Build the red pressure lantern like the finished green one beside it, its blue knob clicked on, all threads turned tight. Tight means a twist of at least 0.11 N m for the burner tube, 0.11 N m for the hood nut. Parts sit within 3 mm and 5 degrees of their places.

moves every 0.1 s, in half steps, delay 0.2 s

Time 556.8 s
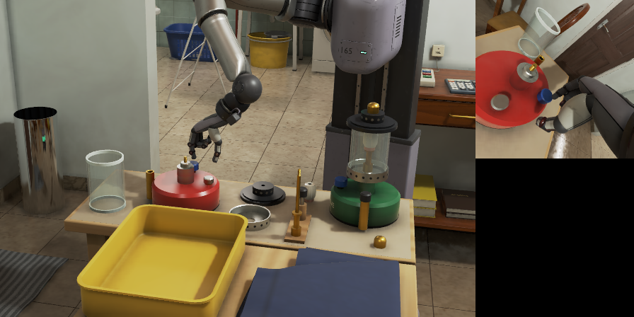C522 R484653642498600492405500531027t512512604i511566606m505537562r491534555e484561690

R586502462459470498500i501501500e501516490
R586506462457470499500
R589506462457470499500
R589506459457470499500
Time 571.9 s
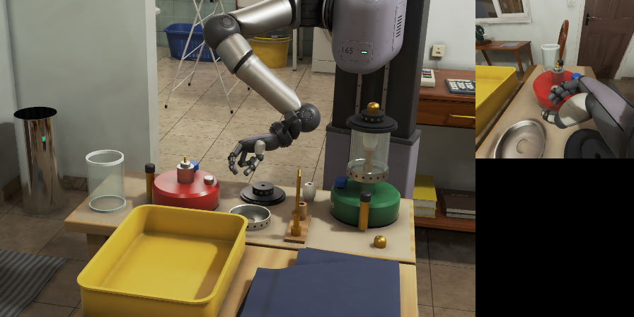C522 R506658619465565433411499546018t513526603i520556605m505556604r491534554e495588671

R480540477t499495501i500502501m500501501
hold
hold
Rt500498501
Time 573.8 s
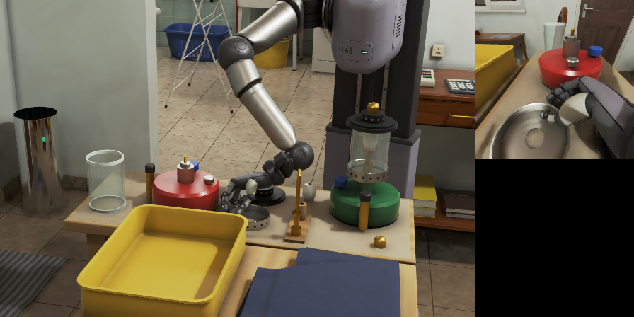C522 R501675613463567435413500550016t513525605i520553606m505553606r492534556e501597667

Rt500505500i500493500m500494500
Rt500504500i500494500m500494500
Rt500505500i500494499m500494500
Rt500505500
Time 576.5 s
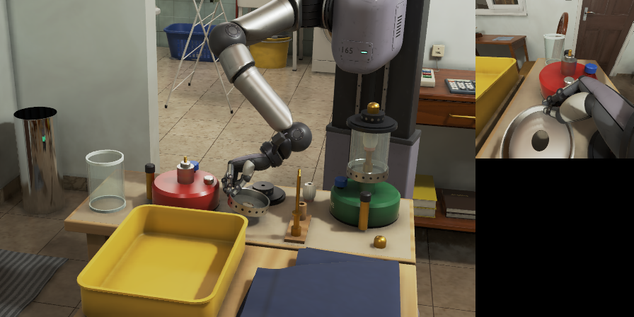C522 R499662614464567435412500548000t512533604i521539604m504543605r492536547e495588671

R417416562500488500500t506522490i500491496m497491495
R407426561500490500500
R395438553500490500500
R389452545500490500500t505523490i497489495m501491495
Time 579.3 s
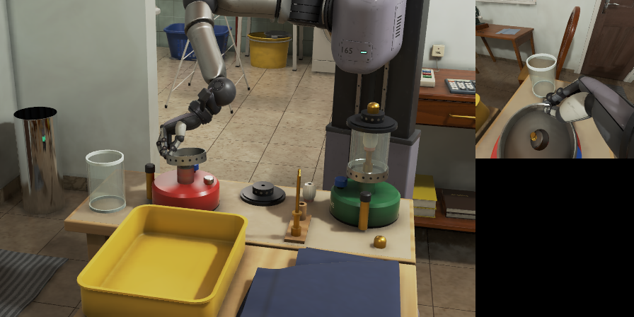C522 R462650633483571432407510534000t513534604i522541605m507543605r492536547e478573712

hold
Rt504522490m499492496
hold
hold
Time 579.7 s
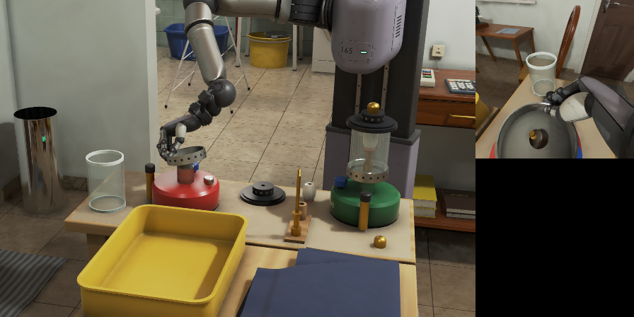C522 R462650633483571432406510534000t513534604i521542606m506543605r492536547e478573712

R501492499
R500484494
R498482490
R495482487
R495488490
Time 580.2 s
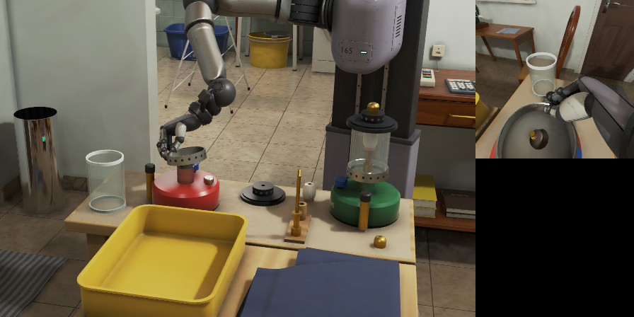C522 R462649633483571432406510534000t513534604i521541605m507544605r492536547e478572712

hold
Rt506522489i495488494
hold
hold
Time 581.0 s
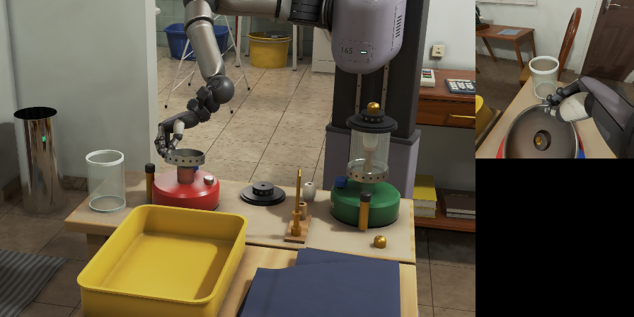C522 R461648631483571432406510534000t512534604i521540605m507544606r492536547e478572712

R503498497508500497500i496488494m499489494
R501496496508500497500
R503498494508500497500i497489495m501488494
R504498496507500495500
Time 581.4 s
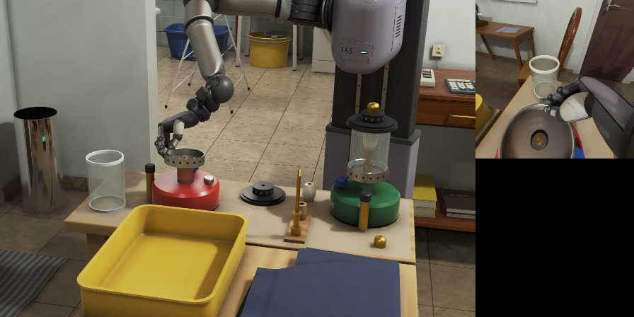C522 R461648631484574435407510534000t512534604i518542605m502543604r492536547e478571711

R504498496508500497500t507523489i500489496
R501498496m500492495
R501496496507500498500t505522489i499488495m499492496
R501498496508500497500i497487494
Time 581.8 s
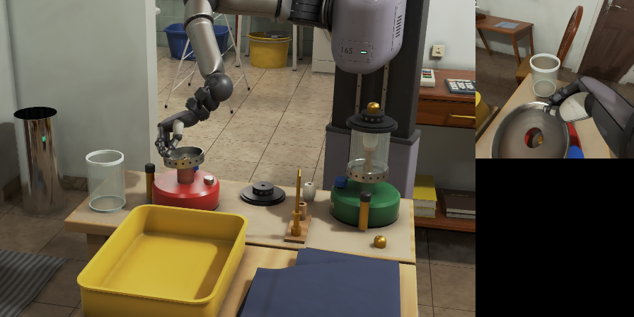C522 R461648631486577438407510535000t514534604i518543606m505542605r492536547e478570709

R503498494508500497500
R504498496508500497500m501490494
R503498497t504522489i495486493
R503498497504500498500
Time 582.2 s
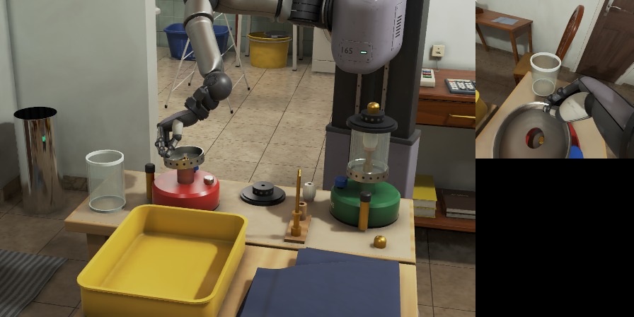C522 R461648630487580441407510535000t514534604i521541605m503543605r492536547e478569707

Rt504523489m503489493
hold
hold
Rt503523489i496488494m501491495
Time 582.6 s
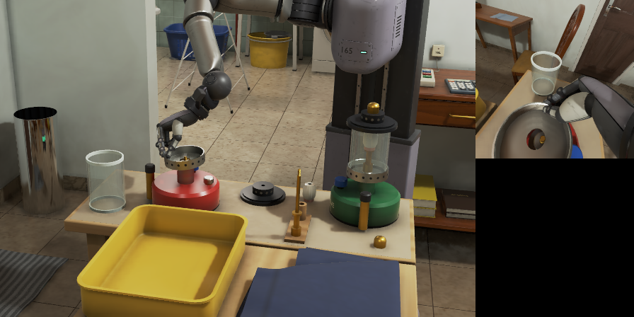C522 R461648630488581443407510535000t514533604i520541605m503542604r492536547e479569707

hold
R501498501
R502498504m502489493
R502500510
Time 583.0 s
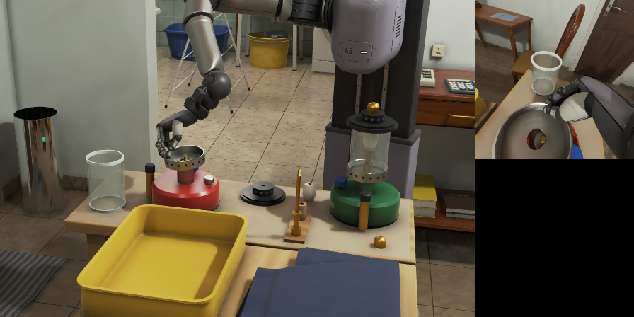C522 R461648630488582443407510535000t513533604i519541605m501542604r492536547e479569707

R502504513m501490494
R501506514t503523489m499494497
R502508510i498488495m498497499
R502508507
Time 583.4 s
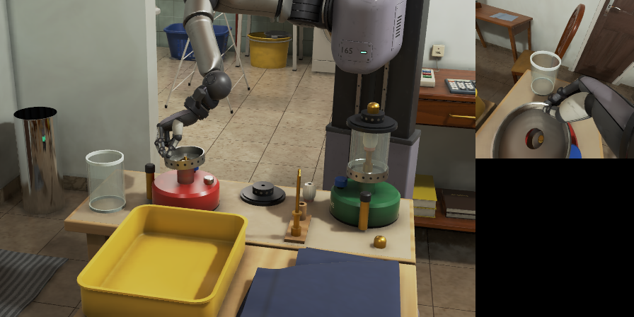C522 R461648631488581443407510535000t513533604i519541605m507542604r492536547e478569708

R503506503i499489495m499493497
Ri502488495m499491495
hold
hold
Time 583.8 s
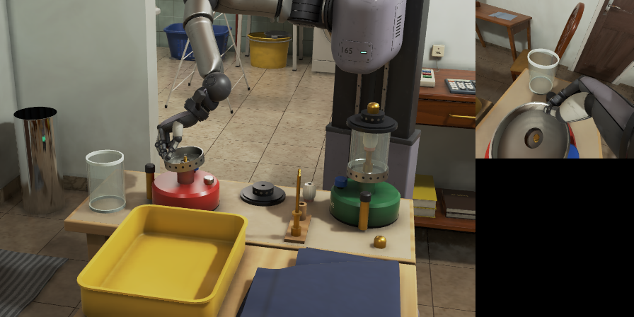C522 R461650632488582443407511535000t512534604i514542605m505542605r492536547e478569708

R503498500499500501500
R503496500499500504500
hold
R504496501500500506500
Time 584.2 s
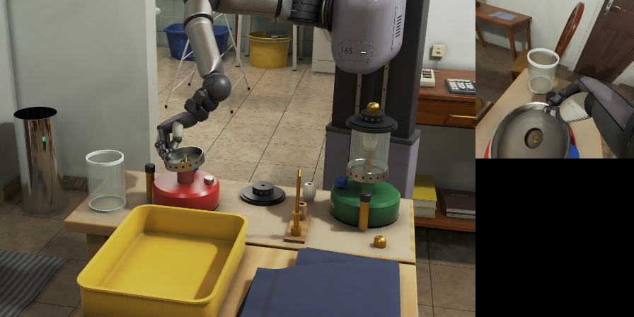C522 R461650632488581443407510535000t512534604i515542605m506542604r492536547e478569708

R504496501497500506500
R504496501497500506500
R504496501497500506500
R504496501499500507500
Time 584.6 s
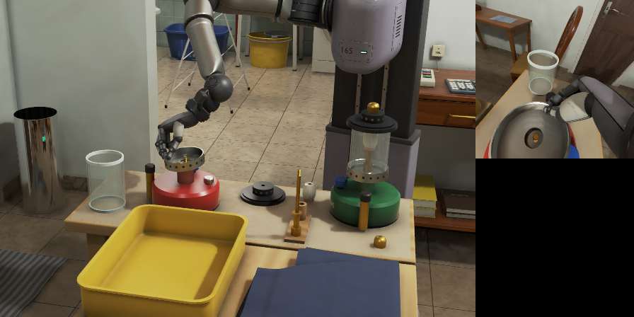C522 R462649632485581443407508535000t512534604i515542605m506542604r492536547e478570708

hold
R504496501499500507500
Rt505523489
R503496503497500506500
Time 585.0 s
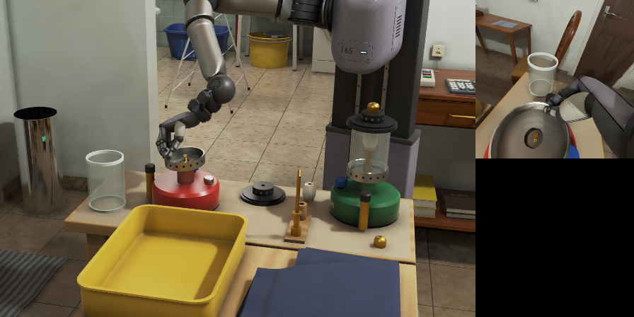C522 R462649632483580442406505535000t512534604i515542605m506542604r492536547e478570708

R504500501499500504500
R504502501499502504500
R503506500
R501508499
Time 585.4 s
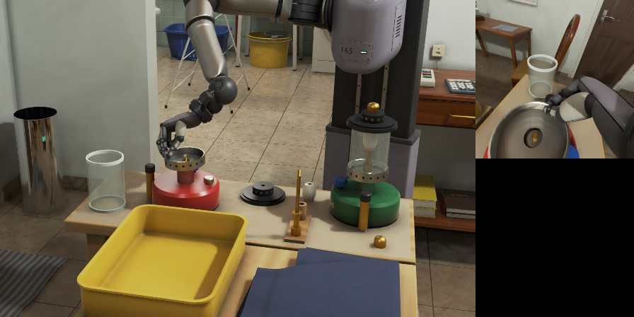C522 R462649632480579441406503535000t513534604i515542605m506542604r492536547e478570707

hold
hold
R503500500t506522490i502487495m498491495
hold
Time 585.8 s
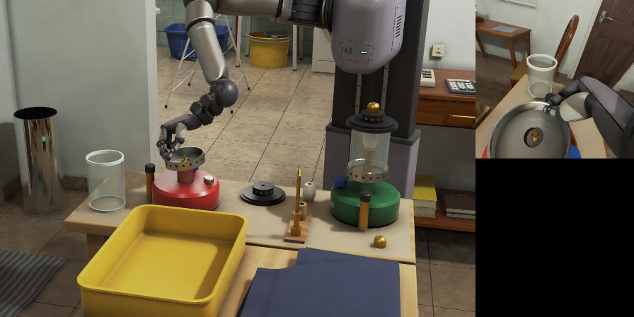C522 R462650632479578441407502536000t513534604i515542605m506542604r492536547e478571706

hold
R501498501
R501496501
hold
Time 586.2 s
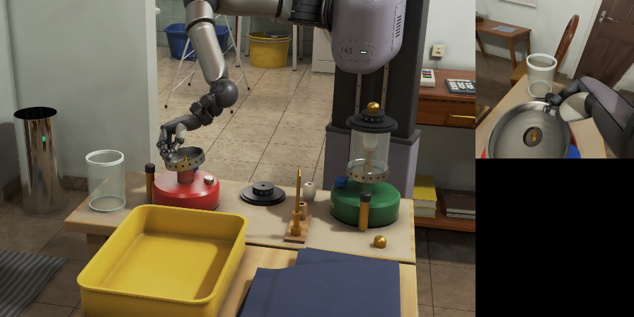C522 R462650633479578441407502536000t513534604i514542605m505541604r492536547e478571706

R501498501
R501498501
hold
hold
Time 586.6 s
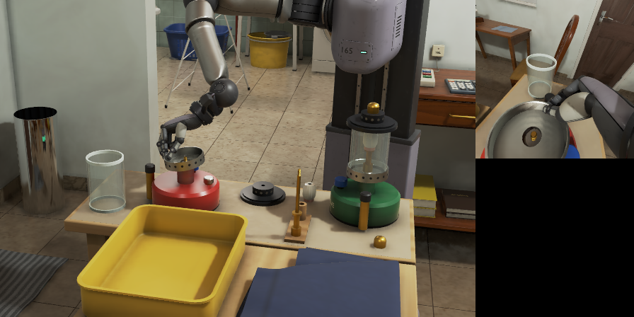C522 R462650633479578441407502536000t514533604i514542605m505541604r492536547e478571707

R503498503
R506498505
hold
R507498504500500503500
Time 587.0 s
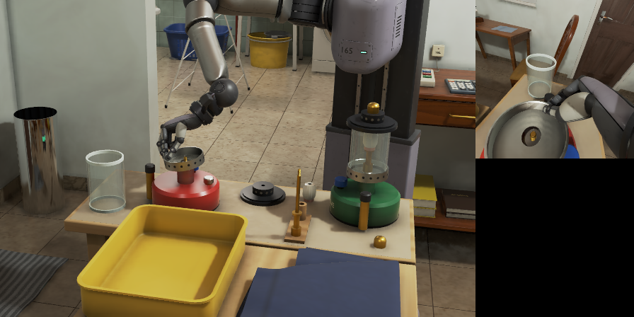C522 R462650633479578441407502536000t514533604i514542605m505541604r492536547e478571707

R506498503499500504500
R506498500500500506500
R503498500500500506500
R503498500500500506500
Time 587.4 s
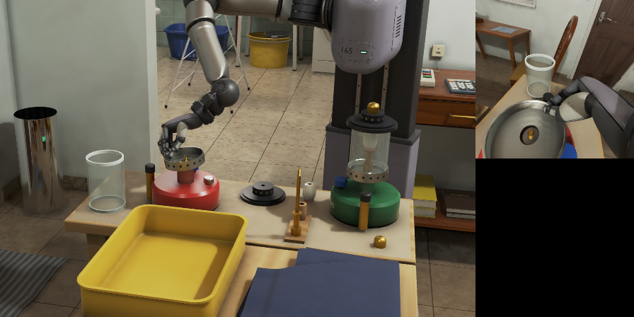C522 R462650634478578441407500536000t514533604i514542605m505541604r492536547e478571707

R503498500499500504500
R503498500499500504500
R504498498499500504500t504522490m499493496
R504498498499500507500
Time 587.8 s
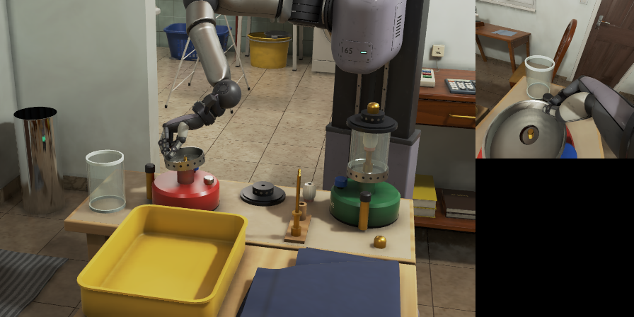C522 R462650634476577441407498536000t514533604i514542605m505541604r492536547e478571706

hold
R503500500500500506500
R503500500500500506500
hold
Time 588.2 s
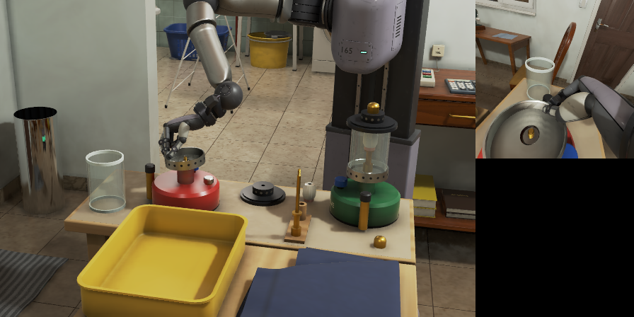C522 R462650634473576441407495536000t514533604i514542605m506541604r492536547e479571705

R503498500499500504500
hold
hold
hold
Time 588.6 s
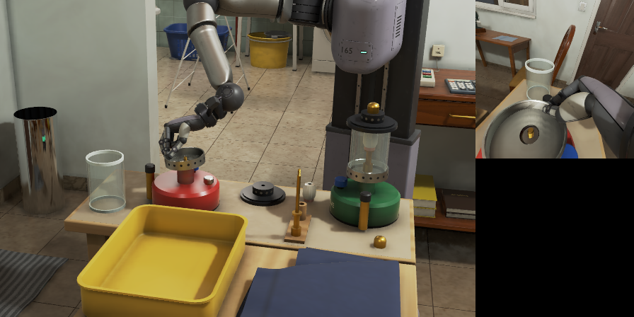C522 R463650634472575441407493536000t514533604i514542605m506541604r492536547e479571705

R503498503
R503498506
R503500506t503522490
R503500506
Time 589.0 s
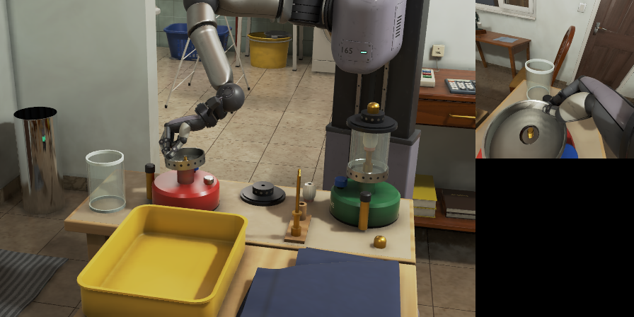C522 R463650634471575441407493536000t514533604i514542605m506541604r492536547e479571705

R502502504
R501502501
R501502499
hold
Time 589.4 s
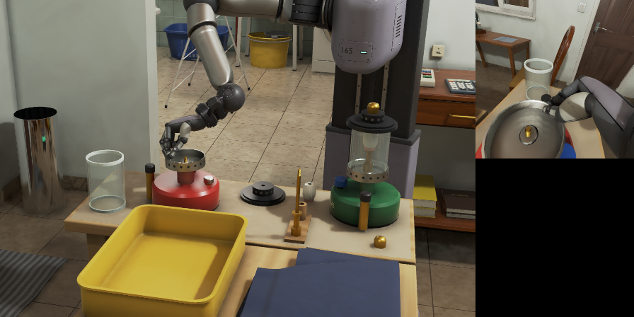C522 R463650635471575441407493536000t514533604i515542605m506541604r492536547e478571705

hold
hold
R503498500500498500500t502517493i502488495m499495497
Rt501506498i501496499m500498499
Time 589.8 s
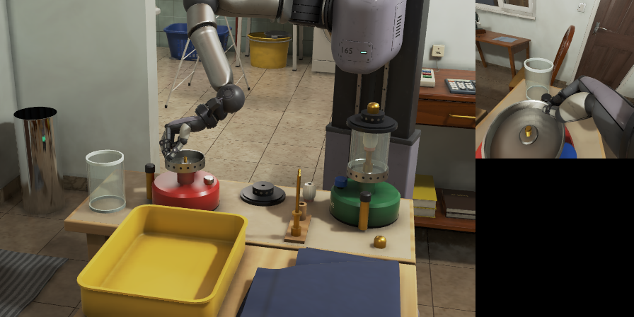C522 R463650635471575441407493536000t514533604i515542605m506541604r492536547e479572705

Rt500499500i500501500m500501500
Rt500499500i499503501m500503501
Rt500498499i499504500m500504500
R501496501t500497499i498505500m501505500
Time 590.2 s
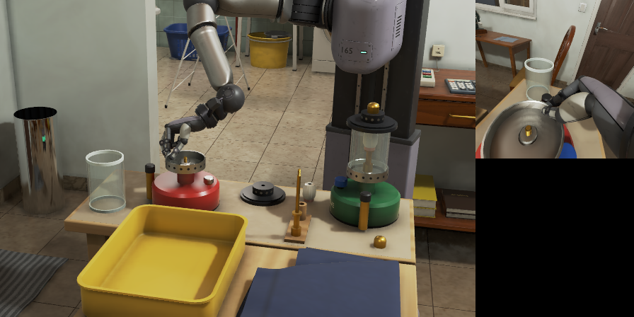C522 R463650635472575440407493535000t514530605i515542605m506541604r492536547e478572705

R503480503t500489500i500512500m501513501r500499504
R505464507t500490500i501514501m501513502e497490527
R506450508500502500500t499495500i503512500m500511502r500500505e496486537
R506448508t499500500i504506499r500499505e497486536
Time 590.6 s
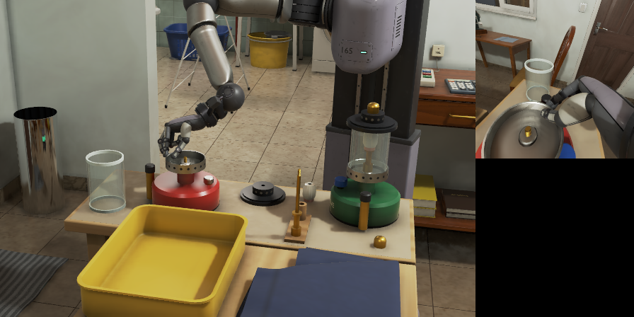C522 R463649635472575440407493535012t513524604i514548606m506549604r492535549e478571706

R506462505m499501500e498490526
Rr500499503e499496516
R503490500i502501500
hold
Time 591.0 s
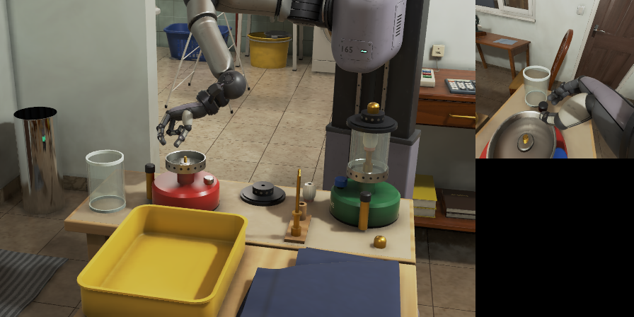C522 R463642636472575441407493536022t512522604i518556605m506556605r492534554e478569711

hold
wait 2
Rt500497501i500505502m500497498
Rt500487502i498515502m499487488
Rt500476501i495525500m499482475
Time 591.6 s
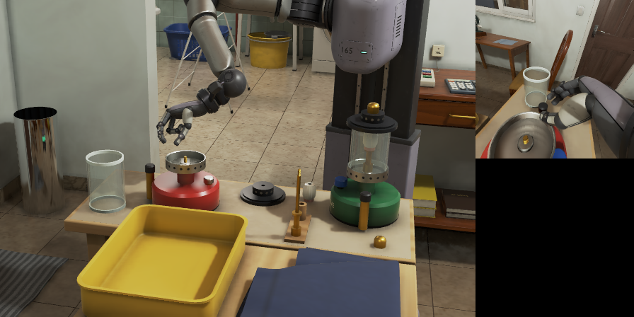C522 R463641636472575441407493536022t512522604i520557605m505556605r492534555e478569712

Rt500473498i494526497m500485466
Rt500479497i494518497m501493471
Rm501498485
Rm501499494
